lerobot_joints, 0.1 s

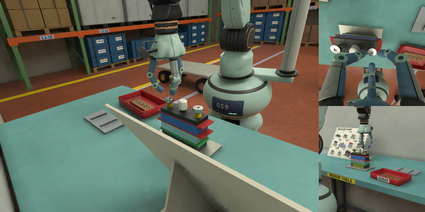R joints 8 13 101 1 56 119, 449 -67 168, 0 0 -100, -62 -78 0, 33, tips 0 -24 147, 21 12 146, -21 12 147. Torso joints 227. Base. Camera 898 211 357, -74 -52 -42, -55 83 -7
{"j1.pos": 8.3, "j2.pos": 13.2, "j3.pos": 100.9, "j4.pos": 1.4, "j5.pos": 56.3, "j6.pos": 119.4, "grip.pos": 23, "thumb_x.pos": 0.0, "thumb_y.pos": -24.5, "thumb_z.pos": 146.6, "index_x.pos": 21.5, "index_y.pos": 11.6, "index_z.pos": 146.5, "middle_x.pos": -21.1, "middle_y.pos": 12.2, "middle_z.pos": 146.6, "t1.pos": 226.8, "forward.pos": 0.0, "left.pos": 0.0, "turn_left.pos": 0.0}

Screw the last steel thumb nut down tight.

{"j1.pos": 8.4, "j2.pos": 8.4, "j3.pos": 101.9, "j4.pos": 1.3, "j5.pos": 60.0, "j6.pos": 108.5, "grip.pos": 37, "thumb_x.pos": 0.0, "thumb_y.pos": -37.5, "thumb_z.pos": 146.5, "index_x.pos": 32.5, "index_y.pos": 18.6, "index_z.pos": 146.5, "middle_x.pos": -32.1, "middle_y.pos": 19.2, "middle_z.pos": 146.6, "t1.pos": 226.8, "forward.pos": 0.0, "left.pos": 0.1, "turn_left.pos": 0.0}
